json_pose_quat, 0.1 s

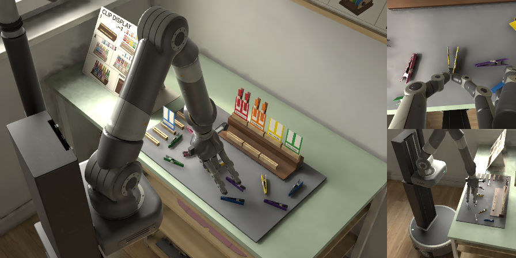R 445 116 39, 14 0 -99, 9 -100 2, 3, tips 0 -16 175, 30 118 163, 0 10 176, -30 117 163. Base. Camera -231 -852 1361, 38 61 -69, 84 -54 0
{"arm": {"position": [0.445, 0.116, 0.039], "rotation": [0.005, 0.997, 0.046, 0.069], "gripper": 0.003, "thumb": [0.000, -0.016, 0.175], "index": [0.030, 0.118, 0.163], "middle": [0.000, 0.010, 0.176], "ring": [-0.030, 0.117, 0.163]}, "base": [0.000, 0.000, 0.000]}

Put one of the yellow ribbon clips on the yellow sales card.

{"arm": {"position": [0.451, 0.115, 0.058], "rotation": [-0.013, 0.997, 0.025, 0.069], "gripper": 0.000, "thumb": [0.000, -0.005, 0.170], "index": [0.030, 0.110, 0.168], "middle": [0.000, -0.005, 0.170], "ring": [-0.030, 0.109, 0.168]}}
